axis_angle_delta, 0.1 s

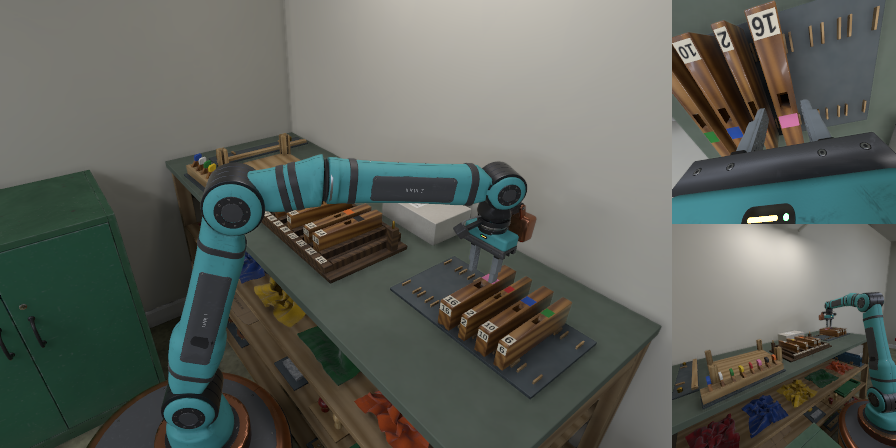R 717 -318 980, 0 0 -100, -6 100 0, 46. Base. Camera -12 -847 1610, 45 73 -51, 85 -53 -1

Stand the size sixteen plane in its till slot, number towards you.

position: 0.1 0.0 -2.8
base: 0.0 0.0 0.0
